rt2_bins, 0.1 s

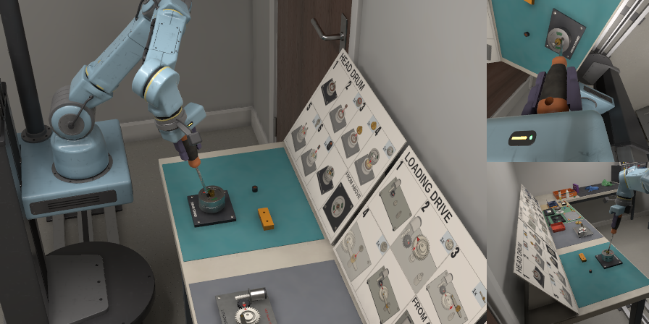R 296 -395 994, 26 -3 -97, -80 -57 -19, 31. Base. Camera 118 -1781 2006, 17 78 -60, 97 -23 -2

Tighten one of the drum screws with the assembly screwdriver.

0 128 128 128 128 128 128 254 128 128 128
